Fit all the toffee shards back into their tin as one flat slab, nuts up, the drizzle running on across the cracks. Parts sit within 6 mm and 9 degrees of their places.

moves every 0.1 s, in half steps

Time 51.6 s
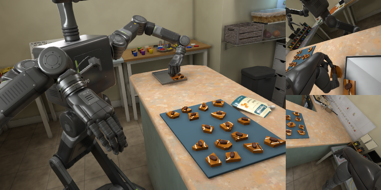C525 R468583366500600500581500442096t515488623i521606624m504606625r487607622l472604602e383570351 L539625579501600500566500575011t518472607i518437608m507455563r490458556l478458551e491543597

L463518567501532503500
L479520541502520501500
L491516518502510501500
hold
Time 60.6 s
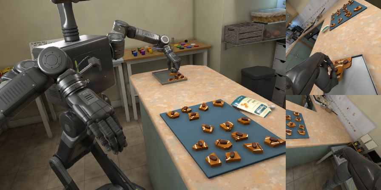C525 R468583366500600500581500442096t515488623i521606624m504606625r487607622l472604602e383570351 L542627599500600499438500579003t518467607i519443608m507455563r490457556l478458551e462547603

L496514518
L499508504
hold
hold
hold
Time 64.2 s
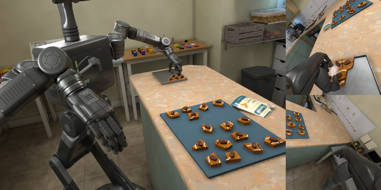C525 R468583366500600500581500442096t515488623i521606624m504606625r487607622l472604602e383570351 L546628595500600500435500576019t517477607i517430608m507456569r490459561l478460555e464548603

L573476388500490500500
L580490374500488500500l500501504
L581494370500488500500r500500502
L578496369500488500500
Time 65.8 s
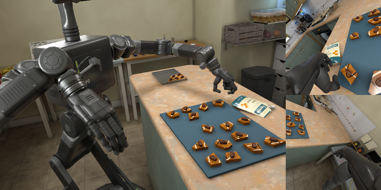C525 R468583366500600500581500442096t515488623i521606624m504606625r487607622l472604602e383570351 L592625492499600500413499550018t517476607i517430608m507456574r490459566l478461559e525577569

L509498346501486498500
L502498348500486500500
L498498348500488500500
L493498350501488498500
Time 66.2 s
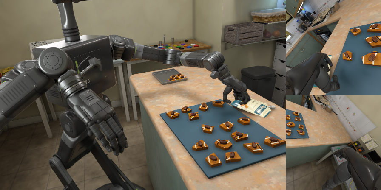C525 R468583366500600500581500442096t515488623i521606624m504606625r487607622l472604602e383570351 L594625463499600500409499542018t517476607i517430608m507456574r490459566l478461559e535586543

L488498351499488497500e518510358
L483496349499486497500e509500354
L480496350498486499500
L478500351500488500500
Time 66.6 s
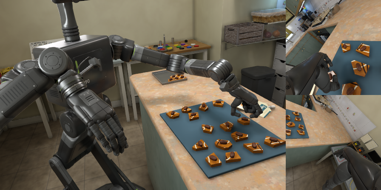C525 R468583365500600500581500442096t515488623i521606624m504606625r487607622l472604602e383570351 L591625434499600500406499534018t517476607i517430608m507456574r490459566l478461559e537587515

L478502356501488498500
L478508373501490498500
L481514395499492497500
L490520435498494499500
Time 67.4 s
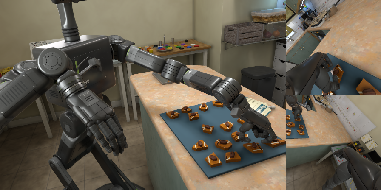C525 R468583365500600500581500442096t515488623i521606624m504606625r487607622l472604602e383570351 L587630404499600500403499526018t517476607i517430608m507456574r490459566l478461559e528583482

hold
hold
hold
hold
L500498506
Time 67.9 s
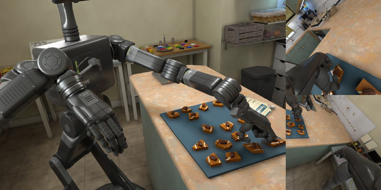C525 R468583365500600500581500442096t515488623i521606624m504606625r487607622l472604602e383570351 L587630404500600500403500526018t517476607i517430608m507456574r490459566l478461559e528583482

L499498508
hold
hold
hold
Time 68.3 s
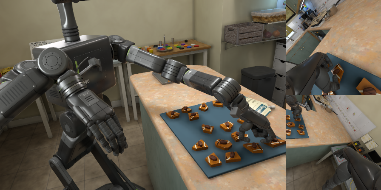C525 R468583365500600500581500442096t515488623i521606624m504606625r487607622l472604602e383570351 L587630404500600500403500526018t517476607i517430608m507456574r490459566l478461559e528583483

L499510502501500498500t500497500i500503500
L499520502t500495500i500505500
L499520502i500505500
L499508502i500505500
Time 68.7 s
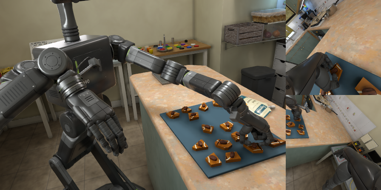C525 R468583365500600500581500442096t515488623i521606624m504606625r487607622l472604602e383570351 L587633404500600500403500526012t517472607i517435608m507456574r490459566l478461559e527584482

Lt500498500i500505500
Li500505500
Lt501498500i501505500
Lt501497500i501505500
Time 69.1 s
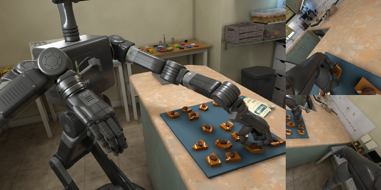C525 R468583365500600500581500442096t515488623i521606624m504606625r487607622l472604602e383570351 L587633404500600500403500526006t518470607i518441608m507456574r490459566l478461559e527585482

Lt500496500i501505500
L501498503t500496500i501505500
Lt500499499i500502499
Lt500497497i500504497m500500498r500500498l501500498
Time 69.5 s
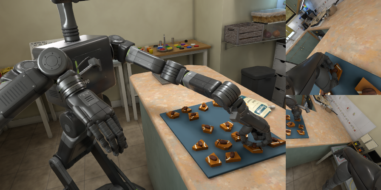C525 R468583365500600500581500442096t515488623i521606624m504606625r487607622l472604602e383570351 L587633404500600500403500526003t518468607i519443609m507456574r490459566l478461559e527584482

Lt501493496i501506495m500500497r500500497
L499492504m500500497r500500497l501499497
L499480504t501492496i502509495m500500497r500500497
L500464517498502499500t500493496m500500497r500500497l501500498
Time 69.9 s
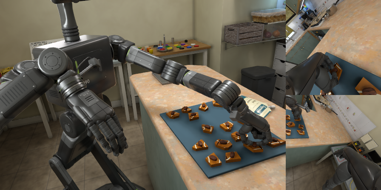C525 R468583365500600500581500442096t515488623i521606624m504606625r487607622l472604602e383570351 L587631404500600500403500526002t518467607i519443608m507456570r490459562l479460556e528584482

L501452543498506499500m500500497r500500497l500500498e533496557
L501454584500512500500m500500497r500500497l500500498
L502466618500518500500
L502480641499524502500m500500497r500499497l500499498
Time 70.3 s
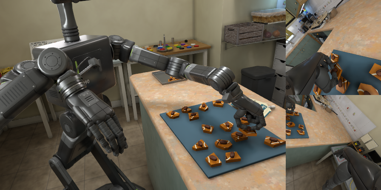C525 R468583365500600500581500442096t515488623i521606624m504606625r487607622l472604602e383570351 L587624420501600500406501534002t518467607i519443608m507456566r490460559l479460554e535586499

L501492649499526502500
L498496652501526503500m500500497l500499498e509504663
L496498652502526501500m500499498r499499498e497494661
L496498652502526501500e485484658
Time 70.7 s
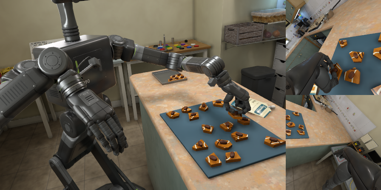C525 R468583365500600500581500442096t515488623i521606624m504606625r487607622l472604602e383570351 L587623449501600500413501550003t518467607i519443608m507455563r490458557l478459552e537587530

L496500652499526502500e474476654
L494498651499526502500
L491498652499526502500
L488498649499526502500
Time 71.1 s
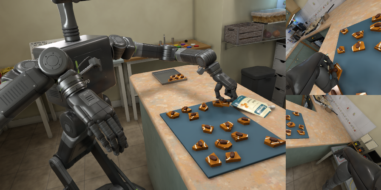C525 R468583366500600500581500442096t515488623i521606624m504606625r487607622l472604602e383570351 L586624477501600500423501564003t518467607i519443608m507455563r490458556l478459551e530581559

L486498650500526500500
L482496649500526500500
L479498646500526500500
L478498647501524503500
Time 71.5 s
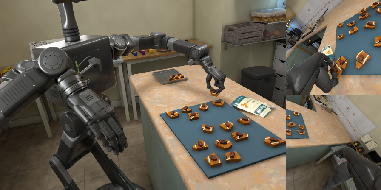C525 R468583366500600500581500442096t515488623i521606624m504606625r487607622l472604602e383570351 L582624506501600500435501576003t518467606i519443608m507455563r490458556l478459551e518566580

L476498647501526503500
L473498644499526502500
L469498642500526500500e440426536
L467498643500526500500e442446530
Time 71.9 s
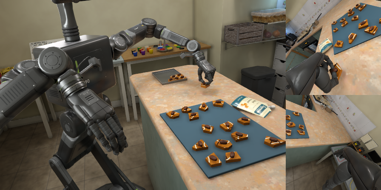C525 R468583366500600500581500442096t515488623i521606624m504606625r487607622l472604602e383570351 L577624534500600500448500586003t518467606i519443608m507455563r490458556l478459551e506548590

L465496643500526500500
L461498641499526502500
L459498641499526502500
L458498638500528500500
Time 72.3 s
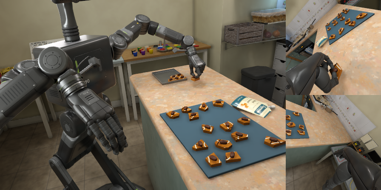C525 R468583366500600500581500442096t515488623i521606624m504606625r487607622l472604602e383570351 L569624562500600499463501593003t518467606i519443608m507455563r490458556l478459551e496542595

L457498635500528500500e469512516
L454498637502526501500e475526516
L454498639502526501500e477538515
L453500636502526501500e490540509
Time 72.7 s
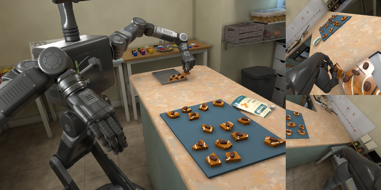C525 R468583366500600500581500442096t515488623i521606624m504606625r487607622l472604602e383570351 L560624589501600499480501598003t518467606i519443608m507455563r490458556l478459551e490546598

L454502632502526501500e508542503
L457506625501524503500e522544493
L462510605501520503500e534544489
L472516577501516503500e538540484
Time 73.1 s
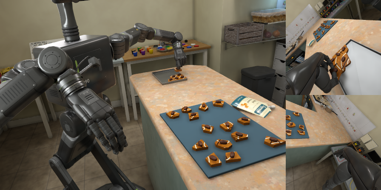C525 R468583366500600500581500442096t515488623i521606624m504606625r487607622l472604602e383570351 L552625612500600499494501600003t518467606i519443608m507455563r490458556l478459551e493555597

L484518545502510501500
L495514519
L499506504504502501500
L501500498
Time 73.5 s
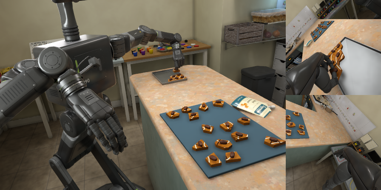C525 R468583366500600500581500442096t515488623i521606624m504606625r487607622l472604602e383570351 L550628616500600499497501600003t518467606i519443608m507455563r490458556l478459551e497558595

hold
hold
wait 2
L502498494
L501496492
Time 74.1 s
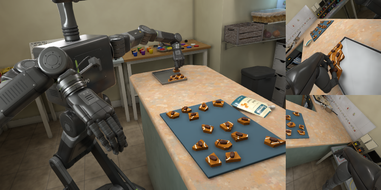C525 R468583366500600500581500442096t515488623i521606624m504606625r487607622l472604602e383570351 L551628616500600500497500600003t518467606i519443608m507455563r490458556l478459551e497558595

L501496492
hold
hold
L501500496
L503508497
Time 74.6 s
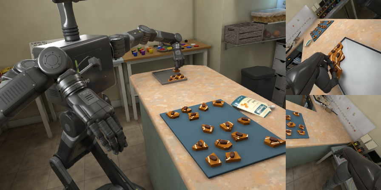C525 R468583366500600500581500442096t515488623i521606624m504606625r487607622l472604602e383570351 L550628615500600500497500600003t518467606i519443608m507455563r490458556l478459551e497558596

L504516495
L504522495500502500500e512520491
L503522497
L503518497
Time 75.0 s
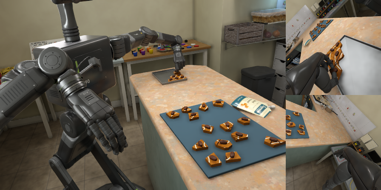C525 R468583366500600500581500442096t515488623i521606624m504606625r487607622l472604602e383570351 L551633615500600500498500600003t518467606i519443608m507455563r490458556l478459551e499561594

L503510497
L502506494
L501504496e499512497
Le498510499
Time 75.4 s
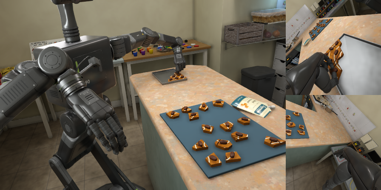C525 R468583366500600500581500442096t515488623i521606624m504606625r487607622l472604602e383570351 L552635615500600500498500600003t518467606i519443608m507455563r490458556l478459551e500562594

hold
L499498497
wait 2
Lt500497499i500505498
L499500496t500500499i500501500
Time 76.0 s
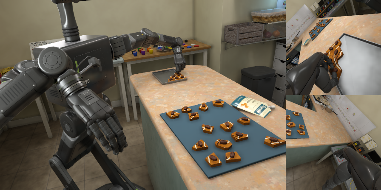C525 R468583366500600500581500442096t515488623i521606624m504606625r487607622l472604602e383570351 L552635615500600500498500600003t518467607i518443608m507455563r490458556l478459551e500563594

Lt500501500i500499500
L499498497t500502500i500498500
L501494498t500503501i500497500
L501490498t500503500i500497500
L499480496t499508500i499491499m500501504r500501504l500501502
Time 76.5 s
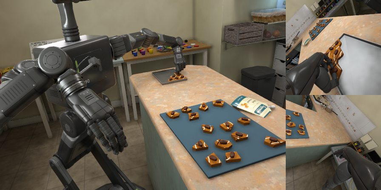C525 R468583366500600500581500442096t515488623i521606624m504606625r487607622l472604602e383570351 L552634615500600500498500600008t518470607i519440608m507455563r490458556l478459551e500563594

L501470492t498512501i498486499m500501506l500502505
L507460470500496500500t498510501i498487500m500500506r501502504
L515456442500492500500t499505500i499492500m500500506r500501505
L524462405500488500500m500500505l501500502
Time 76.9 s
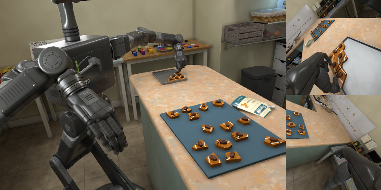C525 R468583366500600500581500442096t515488623i521606624m504606625r487607622l472604602e383570351 L553628610500600500496500600026t516482607i517425608m507456570r490460562l478461556e494560597

L534474376501484498500t500500499r500499503
L539486359501482498500m499500502r500500502l501500502
L542492351498480499500r500500502
L542496351498480499500l500500502
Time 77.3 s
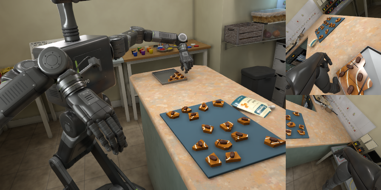C525 R468583366500600500581500442096t515488623i521606624m504606625r487607622l472604602e383570351 L560625586500600501485499599026t516482607i517424608m506456574r490460565l479461558e487558600

L542498351498480499500
L540498351498480499500
L540498351498480499500
L540498351500480500500
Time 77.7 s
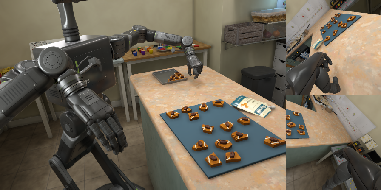C525 R468583366500600500581500442096t515488623i521606624m504606625r487607622l472604602e383570351 L568625558500600500472500596026t516482607i517424608m506456574r490460566l478461560e492557598

L539498352500480500500
L539498352500480500500
L540498355498480499500
L541498353498480499500
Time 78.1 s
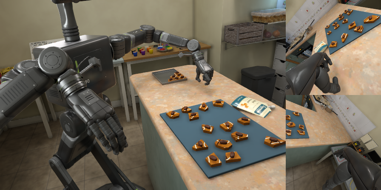C525 R468583366500600500581500442096t515488623i521606624m504606625r487607622l472604602e383570351 L576625530500600500460500591026t516482607i517424608m506456574r490460566l478461560e505557591

L538500354500480500500
L539498352500480500500
L539498352500480500500e584508420
L540498355498480499500
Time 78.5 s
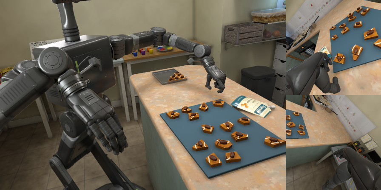C525 R468583366500600500581500442096t515488623i521606624m504606625r487607622l472604602e383570351 L583625503499600500448499586026t516482607i517424608m506456574r490460566l478461560e520560578

L540496355499480497500
L538498356501480498500
L538496356501480498500
L539496357500480500500
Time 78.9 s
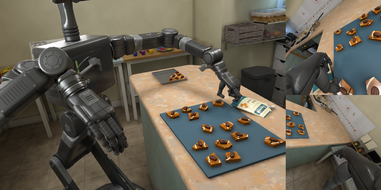C525 R468583366500600500581500442096t515488623i521606624m504606625r487607622l472604602e383570351 L591625475500600500438500578026t516482607i517424608m506456574r490460566l478461560e535561558

L540498355500478500500
L539498357500478500500e536502355
L538498356499480497500e526502346
L539498359499480497500e509506341
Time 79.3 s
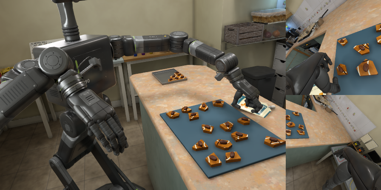C525 R468583365500600500581500442096t515488623i521606624m504606625r487607622l472604602e383570351 L599625447500600500428500569026t516482607i517424608m506456574r490460566l478461560e542562530

L537502362500480500500e495516328
L534504378500482500500
L528512400501486498500
L517516436501490498500
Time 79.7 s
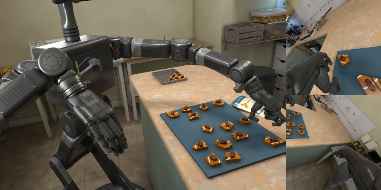C525 R468583365500600500581500442096t515488623i521606624m504606625r487607622l472604602e383570351 L606626422500600500421499561026t516482607i517424608m506456574r490460566l478461560e539565499

L510516467
L505514493
L501504503498498499500
L501500504
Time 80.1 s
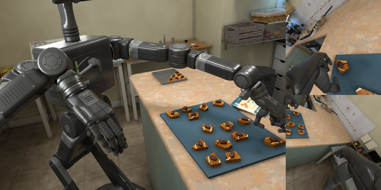C525 R468583365500600500581500442096t515488623i521606624m504606625r487607622l472604602e383570351 L607628417500600500419500559026t516482607i517424608m506456574r490460566l478461560e536568490

hold
hold
hold
hold
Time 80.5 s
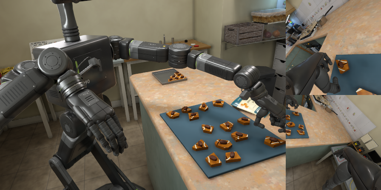C525 R468583365500600500581500442096t515488623i521606624m504606625r487607622l472604602e383570351 L608628417500600500419500559026t516482607i517424608m506456574r490460566l478461560e535568489

L498498506
L497498508
L497498509
L497498508
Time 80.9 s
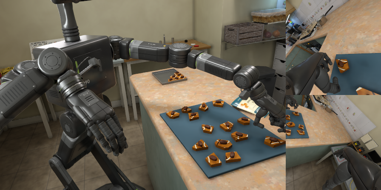C525 R468583365500600500581500442096t515488623i521606624m504606625r487607622l472604602e383570351 L607628418500600500419500559026t516482607i517424608m506456574r490460566l478461560e536568491

hold
hold
hold
B503500495
B507499487
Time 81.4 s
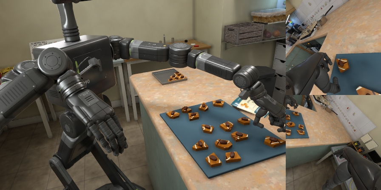C525 R468583365500600500581500441096t515488623i521606624m504606625r487607622l472604602e383570351 L607628418500600500419500559026t516482607i517424608m506456574r490460566l478461560e537568491

B510499482
B508499487
hold
hold
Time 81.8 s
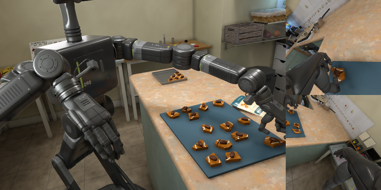C525 R467584361500600501579501438096t515488623i521606624m504606625r487607622l472604602e381570351 L608629409500600500421499562026t516482607i517424608m506456574r490460566l478461560e539568485

hold
hold
hold
hold
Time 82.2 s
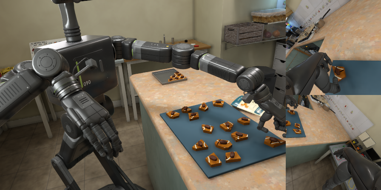C525 R466583362500600500579500439096t515488623i521606624m504606625r487607622l472604602e381570351 L607628410500600500421500562026t516482607i517424608m506456574r490460566l478461560e539567485

hold
hold
hold
hold
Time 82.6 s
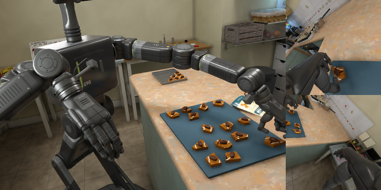C525 R466583362500600500579500439096t515488623i521606624m504606625r487607622l472604602e381570351 L607629409500600500421500562026t516482607i517424608m506456574r490460566l478461560e539568485

L497514501t500499500i500502500
L498528499t501495500i500505500
L496530499i500505500
L499512502i500505500
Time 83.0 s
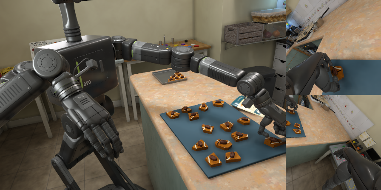C525 R466583362500600500579500439096t515488623i521606624m504606625r487607622l472604602e381570351 L607633409500600500421500562021t517478607i517428608m506456574r490460566l478461560e538570483

L499502504i501505500
Li501505500
Lt500498500i501505500
Lt500497500i500505500
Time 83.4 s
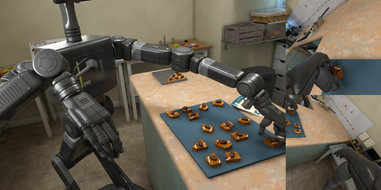C525 R466583362500600500579500439096t515488623i521606624m504606625r487607622l472604602e381570351 L607633409500600500421500562016t517476607i518434608m506456574r490460566l478461560e538570483

Lt500496500i500505500
Lt500496500i500505500
Lt500500499i500501500
L499492504t500498499i500503498r500500499l500500499
L499480504t501495498i501506497m501500497r500500497l501500497
